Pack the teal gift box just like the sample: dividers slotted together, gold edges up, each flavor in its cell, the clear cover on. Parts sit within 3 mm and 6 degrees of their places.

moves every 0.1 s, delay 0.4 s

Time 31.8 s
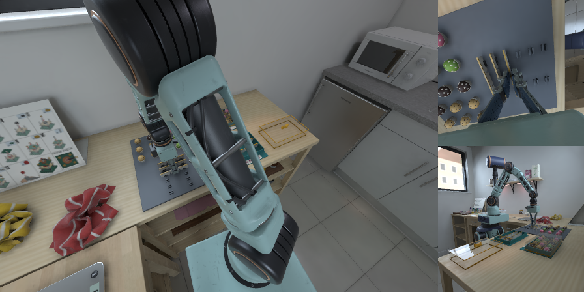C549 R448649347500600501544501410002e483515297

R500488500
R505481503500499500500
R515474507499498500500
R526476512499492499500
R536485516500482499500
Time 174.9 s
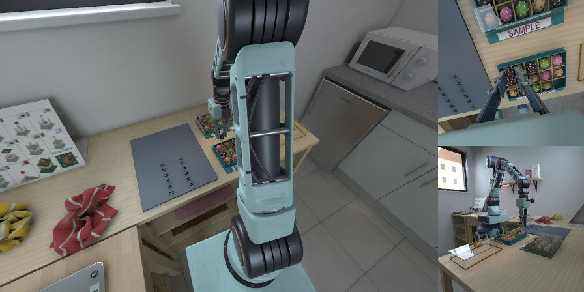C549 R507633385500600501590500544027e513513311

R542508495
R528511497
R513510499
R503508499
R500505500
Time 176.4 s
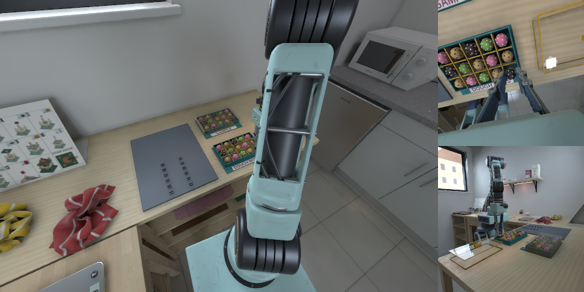C549 R545642380500600500590500544027e525515316

hold
hold
R500500500500500500507
hold
hold
hold
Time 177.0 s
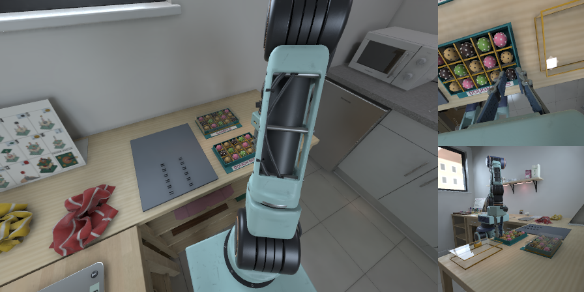C549 R545645380500600500590500544027e526516317

R500495500
R500486500
R504476504
R511470509
R517474513500505500500
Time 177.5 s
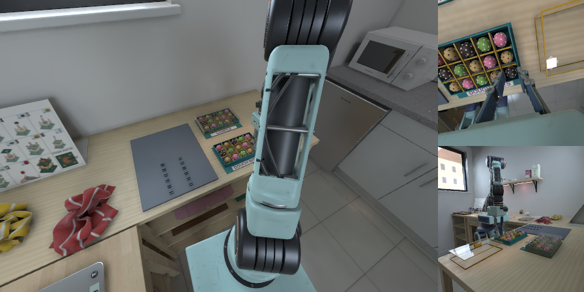C549 R545643380500600500590500544034e526516317

R520482515500514500500
R520491516500521500500
R521495517500525500500
R522497516500527500500
R521499516501526500500
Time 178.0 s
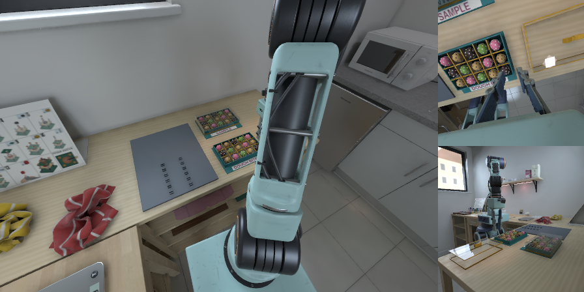C549 R552631385500600500594500535034e527514314

R521500517501526500500e500512517
R522500517501527500500
R521500516501527500500
R522500516501526499500
R522501516500526499500
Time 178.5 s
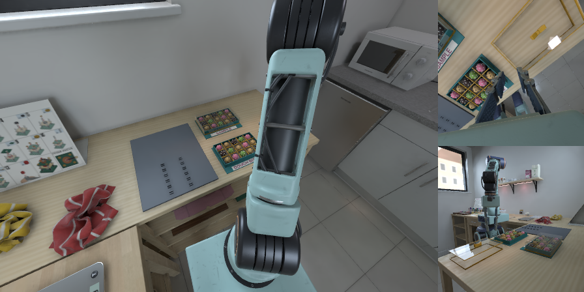C549 R563629394500600500599500487034e528521323

R521501516500527500500
R521502516501527500500
R521503517501527499500
R519506515501525499500
R517509513501523500500
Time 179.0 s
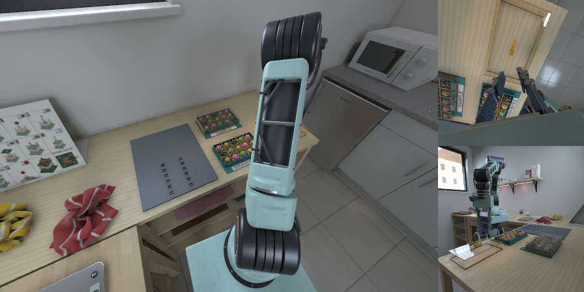C549 R575630403500600499580500440034e531530333

R512510508501517500500
R505509504501509500500
R501506501
R500503500
R500502500
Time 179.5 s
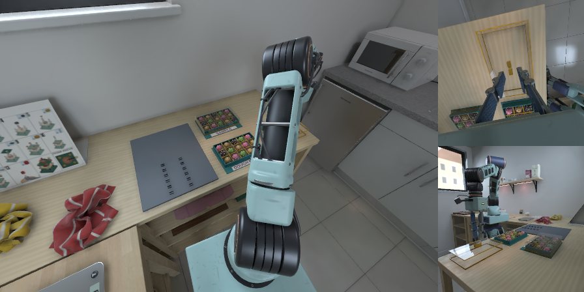C549 R584634411500600500545500411034e535540341

hold
hold
hold
R499507500499499500500
R498514500
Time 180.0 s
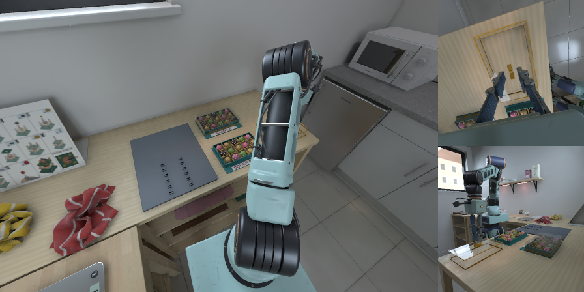C549 R585636411500600500544500410034e536541341

R498515501500499500500
R499510500
R500505499
R500502500
hold
hold
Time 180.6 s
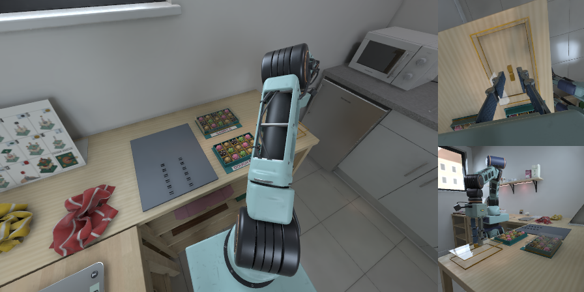C549 R584641411500600500546500411034e536543342

R500499500500500500476
hold
hold
hold
hold
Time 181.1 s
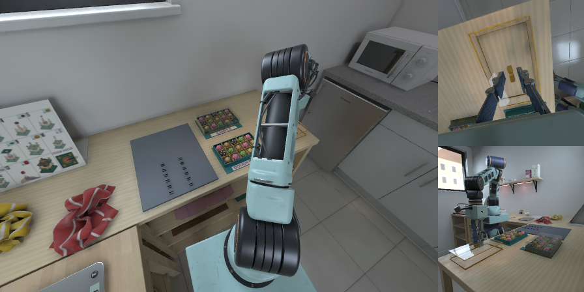C549 R584641411500600500546500411032e536543343

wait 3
R500499500
R500492500
R499482500
R495470498
R487465493
R471473485
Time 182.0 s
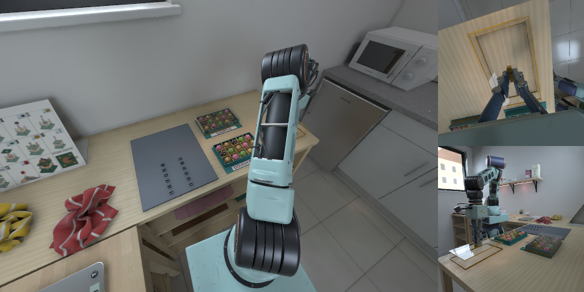C549 R584640411500600500546500411012e536542342

R456485478
R448494475
R448498474
R449500474
R448500474
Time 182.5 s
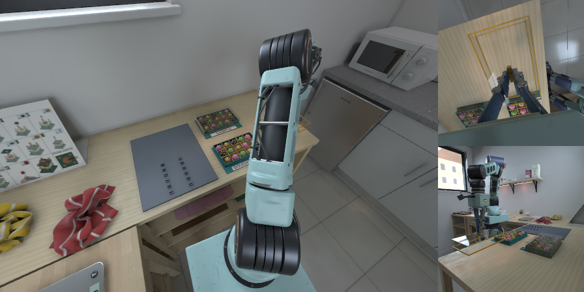C549 R572626405500600500545500411012e527530333

R448499475
R448500475499501501500
R452502476
R457504478
R467508484
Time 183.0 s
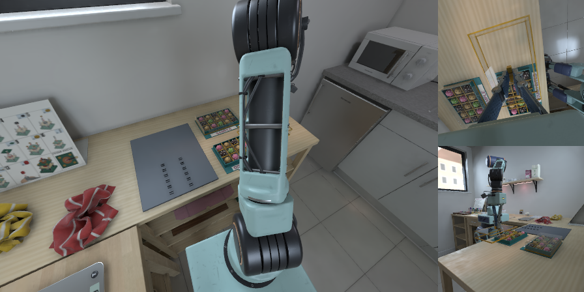C549 R543626391501600500545500411012e513516317

R479510489
R490510495
R497507499
R500505500
R500503500
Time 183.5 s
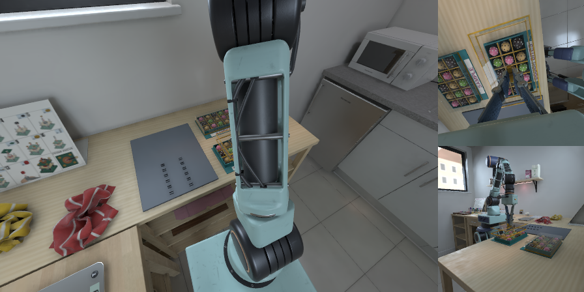C549 R523629380501600500544499410012e507512308

hold
R500500500
hold
hold
R499501500501500500500
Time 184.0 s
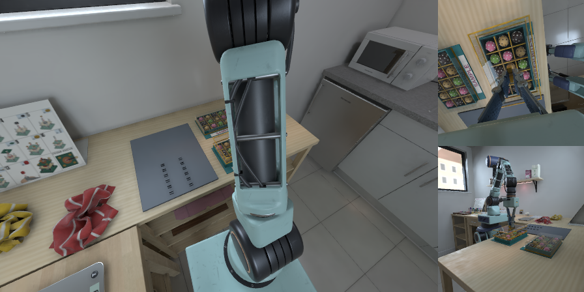C549 R522632380500600499544499410012e506512309

R498502499
R496503499501499499500
R497504500
R499504500
R500505500
R500505499
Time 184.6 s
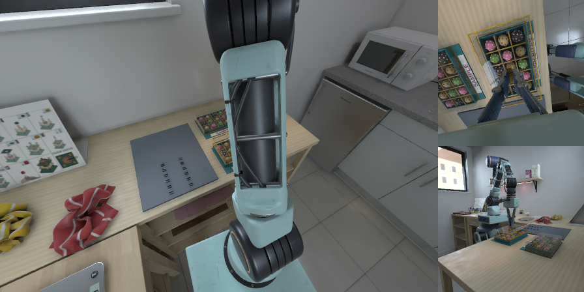C549 R521633380501600501545500411012e506512309

R500505499
R501504500
R500505500
R500505500
R500504500
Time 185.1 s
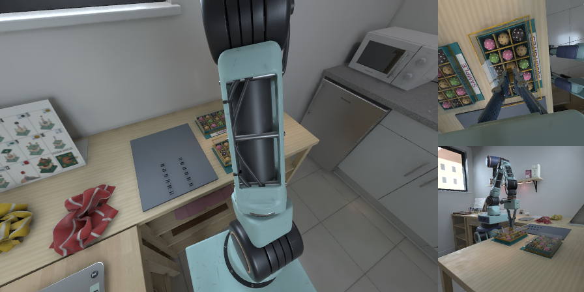C549 R521636380501600501545500411012e505513310

R500504500
R500505500
R500505500
R500505500
R500504500
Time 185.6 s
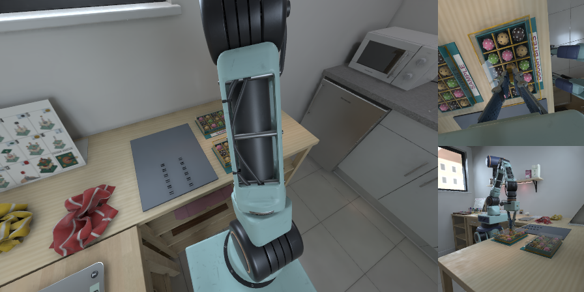C549 R521639380501600501545500411012e505514312

R500503500
R500500500
hold
hold
hold
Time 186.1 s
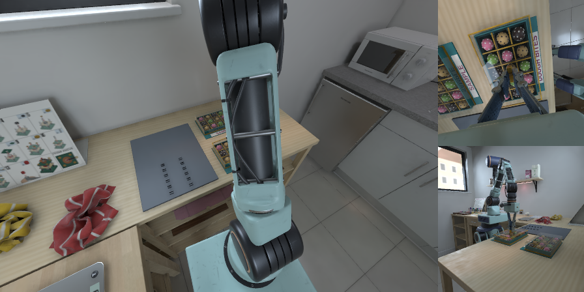C549 R521640380501600501545500411012e505515313

hold
hold
R500500500500500500538
hold
hold
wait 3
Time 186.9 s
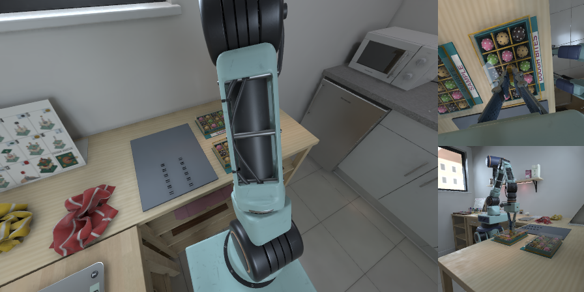C549 R521640380501600501545500411015e505514313

R500495500
R500486500
R500474500
R500462500
R500456500
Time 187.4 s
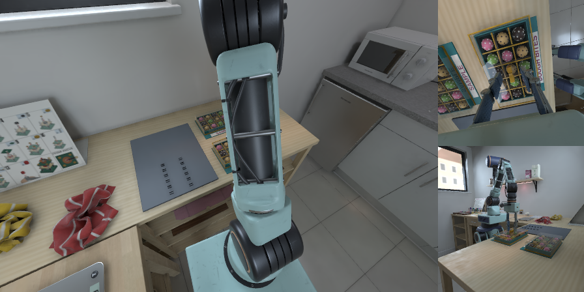C549 R521640380501600500545500411050e505514312

R500455501
R500460501
R500470500
R500483500
R500494500
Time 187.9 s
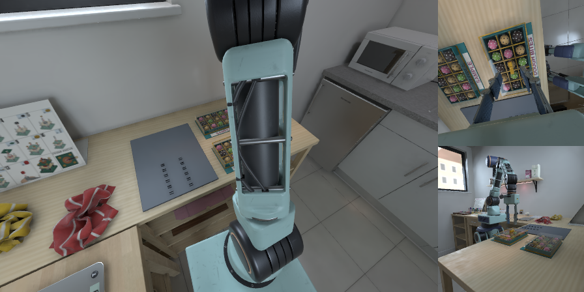C549 R521619380501600501545500411050e508509302

hold
R500500500
hold
hold
hold
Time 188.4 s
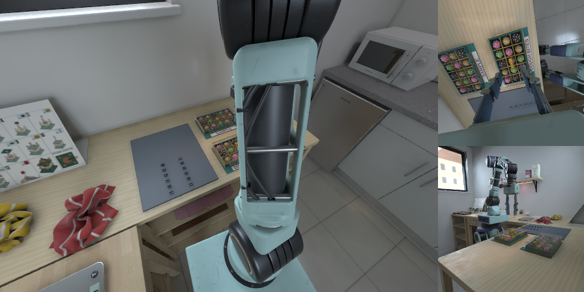C549 R521610380501600501545500411050e510507298

hold
hold
hold
hold
hold
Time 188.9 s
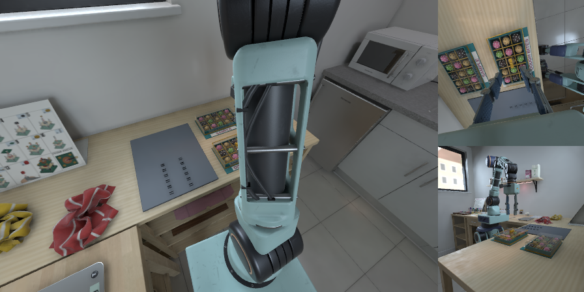C549 R521610380501600501545500411050e509507298

hold
hold
hold
hold
hold
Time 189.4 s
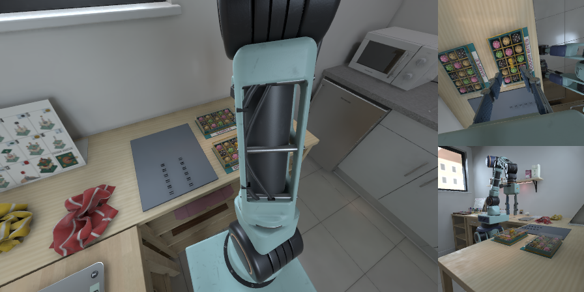C549 R521610380501600501545500411050e509507298

done
